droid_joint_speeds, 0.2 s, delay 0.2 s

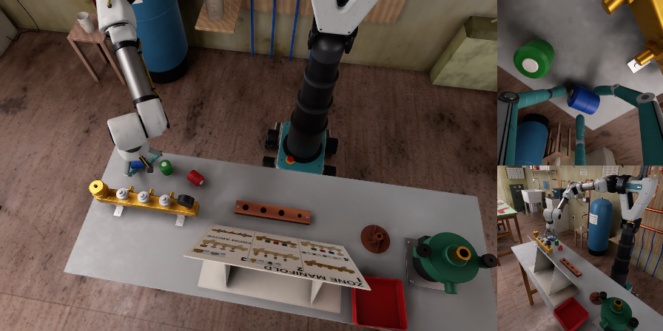R joints 69 73 -101 100 68 -77 106, 423 -563 30, -16 -27 -95, 34 -92 20, 53, tips 0 -33 200, 28 16 200, -29 17 199. Torso joints 472. Base. Camera 825 -108 947, -44 -9 -89, -18 98 -2

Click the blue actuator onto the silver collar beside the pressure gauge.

[0.00, 0.00, 0.00, 0.00, 0.00, 0.01, 0.03, 0.85, 0.000, 0.018, 0.000, -0.017, -0.010, 0.000, 0.017, -0.009, 0.000, 0.000, 0.000, 0.000, 0.00]
